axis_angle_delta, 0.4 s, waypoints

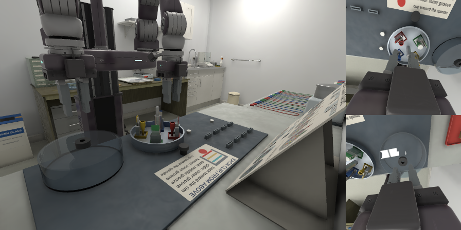R 385 -273 1001, 0 0 -100, 0 -100 0, 28. L 426 10 990, 0 0 -100, -4 -100 0, 31. Base. Camera 815 -388 1129, -65 68 -34, 71 70 3

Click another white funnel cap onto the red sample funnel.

right position: 0.0 0.0 0.0; rotation: -0.99 -0.15 0.00 0.1
left position: 0.4 6.5 -3.0; rotation: 0.00 0.01 1.00 43.5
base: 0.0 0.0 0.0
